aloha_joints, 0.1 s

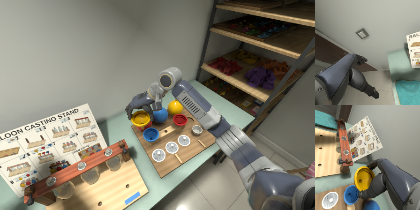R joints 16 59 -51 82 66 -84 -26, 516 9 1079, 0 0 -100, 29 96 0, 80, tips 15 0 125, 24 95 126, 6 94 125, -10 42 56, -22 41 51. L joints 50 95 64 84 -54 -107 -68, 162 684 1245, 0 0 -100, -60 -80 0, 96, tips 15 12 123, 21 -106 124, 4 -106 125, -13 -107 122, -28 -104 102. Torso joints 682. Base. Camera 115 -9 1547, 71 -10 -70, -13 -99 0
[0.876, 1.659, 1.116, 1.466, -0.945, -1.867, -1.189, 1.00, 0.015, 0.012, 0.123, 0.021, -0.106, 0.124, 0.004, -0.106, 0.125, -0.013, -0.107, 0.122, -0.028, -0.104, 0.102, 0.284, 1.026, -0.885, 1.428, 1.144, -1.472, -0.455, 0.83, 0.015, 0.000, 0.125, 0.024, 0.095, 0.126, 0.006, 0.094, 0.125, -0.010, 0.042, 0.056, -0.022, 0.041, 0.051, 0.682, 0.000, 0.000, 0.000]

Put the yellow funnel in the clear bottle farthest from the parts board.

[0.876, 1.659, 1.116, 1.466, -0.945, -1.868, -1.189, 1.00, 0.015, 0.012, 0.123, 0.021, -0.106, 0.124, 0.004, -0.106, 0.125, -0.013, -0.107, 0.122, -0.028, -0.104, 0.102, 0.175, 1.063, -0.884, 1.432, 1.142, -1.479, -0.384, 0.68, 0.015, 0.015, 0.126, 0.023, 0.091, 0.127, 0.006, 0.085, 0.125, -0.010, 0.044, 0.056, -0.021, 0.041, 0.051, 0.682, 0.000, 0.000, 0.000]
